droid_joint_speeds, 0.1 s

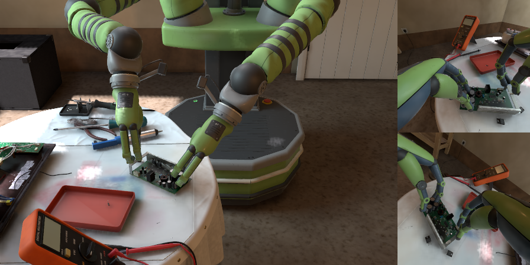R joints 40 86 81 78 -121 66 40, 807 -236 59, -4 2 -100, 100 2 -4, 11, tips 15 28 147, 23 54 144, 6 54 144. L joints 2 88 44 44 -59 27 30, 842 -127 37, -11 -49 -87, -98 21 0, 27, tips 15 -19 147, 24 -58 144, 7 -65 142. Torso joints 279. Camera 1600 -34 604, -85 -6 -52, -6 100 -2

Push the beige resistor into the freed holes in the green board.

[-0.01, 0.02, -0.02, -0.02, -0.01, -0.03, 0.01, 0.90, 0.000, 0.000, 0.000, 0.000, 0.000, 0.000, 0.000, 0.000, 0.000, 0.00, 0.00, 0.00, 0.00, 0.00, 0.00, 0.00, 0.90, 0.000, 0.000, 0.000, 0.000, 0.000, 0.000, 0.000, 0.000, 0.000, 0.000]
